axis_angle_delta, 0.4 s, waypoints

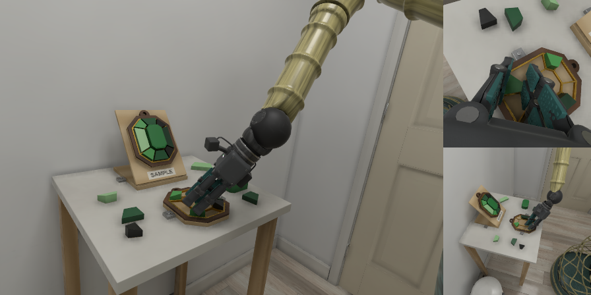R 607 5 52, 43 43 -79, 70 -71 0, 24. Base. Camera 196 348 325, 69 -68 -26, -68 -73 11

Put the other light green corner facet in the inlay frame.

position: -0.1 -0.1 -0.5; gripper: 0.0
base: 0.0 0.0 0.0
